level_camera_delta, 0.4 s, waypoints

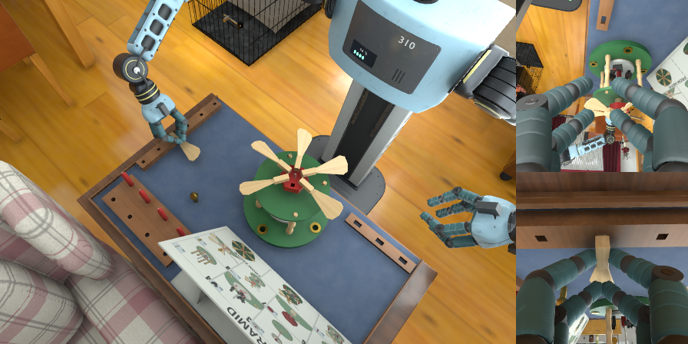R -205 828 506, 39 85 -35, 68 -1 73, 6, tips 18 -11 131, 19 12 131, -19 6 130, -19 -5 130. L 356 618 211, -49 78 38, -56 5 -83, 17, tips 18 16 131, 19 -16 131, -19 -15 131, -19 16 131. Base. Camera 884, 2 90 44, 100 -3 0

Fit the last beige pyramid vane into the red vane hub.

R510460500500500500494t500511495i500483492m500485492r500515492 L500501500500500500499t500500500i500500500m500500500r500500500 B500500500
